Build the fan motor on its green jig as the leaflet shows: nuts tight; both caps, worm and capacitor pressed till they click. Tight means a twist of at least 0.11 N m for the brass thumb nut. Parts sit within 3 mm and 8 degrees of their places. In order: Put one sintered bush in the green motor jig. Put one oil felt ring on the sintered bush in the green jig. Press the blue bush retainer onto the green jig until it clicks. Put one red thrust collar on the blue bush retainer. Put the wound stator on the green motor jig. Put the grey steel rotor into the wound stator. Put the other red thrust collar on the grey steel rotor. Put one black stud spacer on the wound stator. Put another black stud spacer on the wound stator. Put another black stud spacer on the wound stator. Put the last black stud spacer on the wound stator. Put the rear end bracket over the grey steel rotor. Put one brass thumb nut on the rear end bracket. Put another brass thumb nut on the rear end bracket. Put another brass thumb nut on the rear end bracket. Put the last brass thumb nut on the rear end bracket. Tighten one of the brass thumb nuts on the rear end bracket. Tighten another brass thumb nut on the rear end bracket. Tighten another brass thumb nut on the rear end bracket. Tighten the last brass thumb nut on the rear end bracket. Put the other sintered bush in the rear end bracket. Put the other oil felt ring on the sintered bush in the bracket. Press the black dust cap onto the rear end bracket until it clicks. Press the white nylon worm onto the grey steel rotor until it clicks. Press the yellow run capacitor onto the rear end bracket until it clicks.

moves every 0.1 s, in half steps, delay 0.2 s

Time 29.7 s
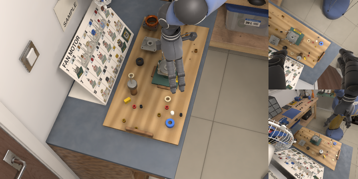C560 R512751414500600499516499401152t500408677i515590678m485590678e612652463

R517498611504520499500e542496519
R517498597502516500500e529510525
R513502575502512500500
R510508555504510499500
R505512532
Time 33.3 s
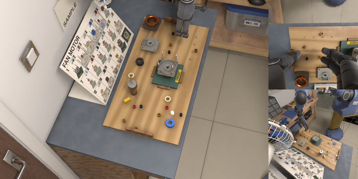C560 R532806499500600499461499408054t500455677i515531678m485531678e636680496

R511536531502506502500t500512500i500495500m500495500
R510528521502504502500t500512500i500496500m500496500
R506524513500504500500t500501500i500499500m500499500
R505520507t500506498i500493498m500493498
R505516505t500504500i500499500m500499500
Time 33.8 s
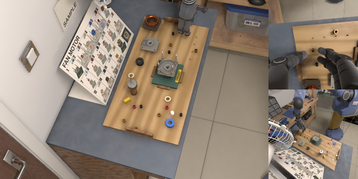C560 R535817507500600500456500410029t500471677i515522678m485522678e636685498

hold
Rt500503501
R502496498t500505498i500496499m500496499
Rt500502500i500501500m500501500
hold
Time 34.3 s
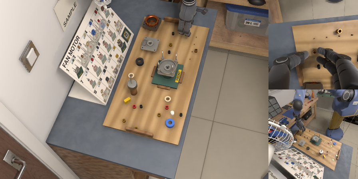C560 R535820507500600500456500410021t500477676i515520678m485520678e636686499

Rt500499501
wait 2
R500508500
R500522498
R500526498
R502520500
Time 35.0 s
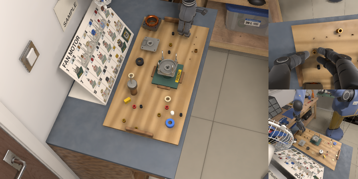C560 R535823507500600500456500410022t500477677i515521678m485521678e635688500

R504510499
hold
R502496498
hold
hold
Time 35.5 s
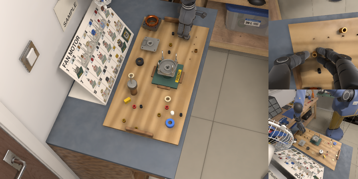C560 R535825507500600500456500410022t500477677i515521678m485521678e634689500

hold
Rt500505500i500496500m500496500
hold
Rt500505500i500496500m500496500
Rt500505500i500496500m500496500
Rt500505500i500496500m500496500
Rt500505500i500495500m500495500
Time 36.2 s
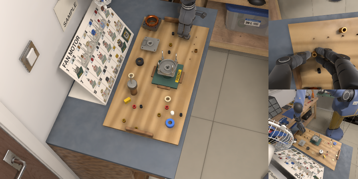C560 R535825507500600500456500410013t500483677i515518678m485518678e634689500

Rt500505500i500495500m500495500
Rt500505500i500495500m500495500
Rt500500499i500501500m500495500
Ri500501500m500495500
Rt500504498i500497498m500499499
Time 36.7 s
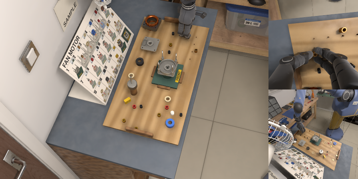C560 R535825507500600500456500410001t500488677i515513679m485512678e634689500

Rt500507498i500495498
R502490498t500506499i500495499
R501476496t500504499
R495462485t500503499m500498499e494486491
R488450466500498500500
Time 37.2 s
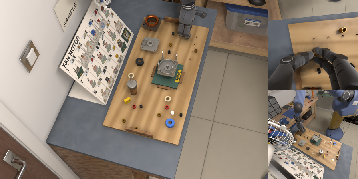C560 R534824507500600500456500410000t500490676i515514679m485511678e634688500

R478440445500496500500
R471432428500494500500
R467428416500492500500
R467428412500492500500i500494498
R465426415500494500500t500504499
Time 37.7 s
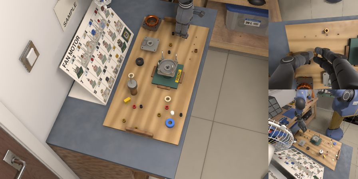C560 R529810495500600500459500409000t500490676i515513679m485510677e632682496

R465426415498494500500i500493497
R465430413498494500500
R464432411498492500500t500504498
R464444411500492498500i500495498e449476464
R465464413498494498500e445482465
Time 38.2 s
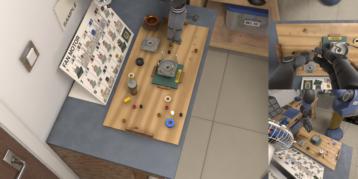C560 R517790469500600501465500406000t500490677i515513678m485510677e623676489

R469486424498494500500
R478498443
R487508462
R492514477498498500500
R498512486t500503499m500499500
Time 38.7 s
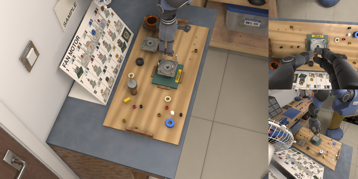C560 R510786453500600501469501405000t500490677i515513678m485510677e612673482

R501504494
hold
hold
R504506501
R505518503
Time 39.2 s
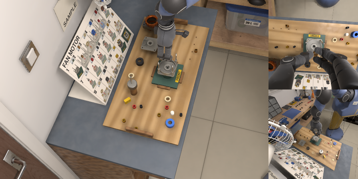C560 R509789450500600500470500404000t500490677i515513678m485510678e611674482

R504534501
R502544502
R504550499
R504548497500500502500
R504540497
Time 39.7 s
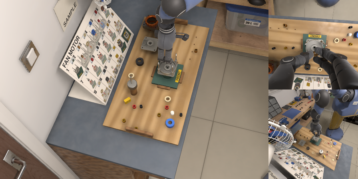C560 R509797451501600500470500405000t500490677i515513678m485510678e608679485

R504528499
R504520499
R502516498
R502512498
R502508500
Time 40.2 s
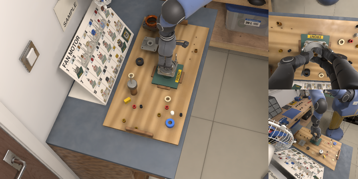C560 R509807451500600500470500405000t500490677i515513678m485510678e607684487

hold
hold
hold
Rt500501499i500497499m500499500
Rt500501500i500500501m500499500
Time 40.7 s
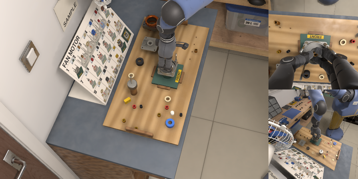C560 R509809451500600500470500405000t500490677i515513678m485510678e606685488

Rt500499500i500502500m500502500
R504498497t500497500i500503500m500504500
Rt500496500i500504500m500505500
Rt500492500i500507500m500508500
Rt500494500i500508500m500507500
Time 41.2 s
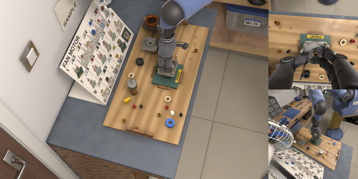C560 R509809451500600500470500405005t500486677i515514678m485513678e606685488

Ri500507500m500503500
Ri500505500
Ri500501500
hold
Ri500499500
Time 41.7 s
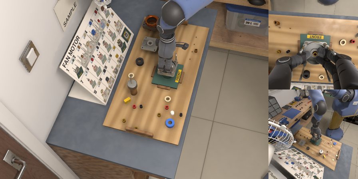C560 R509809451500600500470500405017t500480677i515522678m485518678e606685488

hold
Ri500498501m500499501
hold
R502486500i500498500
R502466500i500499499
R502440500
R502418498i500498500e513458480
R504416497m500501499
R504426497
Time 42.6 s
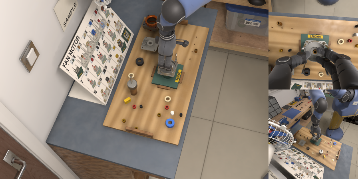C560 R509798451500600500470500405016t500480677i515519678m485517679e609679485

R502452500
R502476500
R502494500
hold
hold
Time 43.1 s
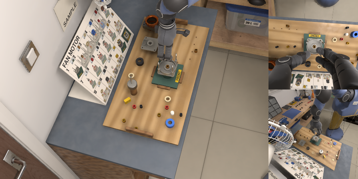C560 R509788451500600500470500404015t500480677i515518678m485518678e612673483

Rt500496501i500504501m500503502
Rt500480506i500521506m500520506
Rt500457507i500541506m500540506
Rt500443500i500558500m500558500
Rt500449494i500545496m500551495
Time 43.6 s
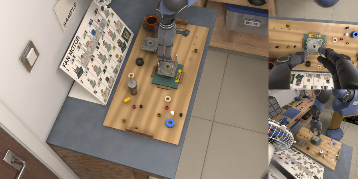C560 R509788451500600500470500405075t500450684i515547685m485547685e612673483

Ri500532493m500534493
Rt500487496i500516496
Rt500495498i500509497
hold
R503490495500504500500t500507499i500492499m500492500
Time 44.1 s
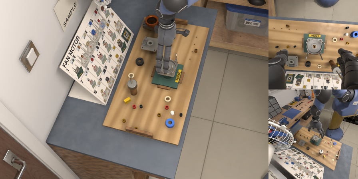C560 R509788451500600500470500405152t500409677i515589679m485590678e612673483

R502476487500510500500t500512500i500488500m500488500
R501474471500524500500t500511500i500488500m500488500e490478479
R501486449500544500500t500509500i500489500m500489500e483474471
R500506431502558500500t500507500i500489500m500489500e468498481
R501526423500566500500t500506500i500489500m500489500e459528497
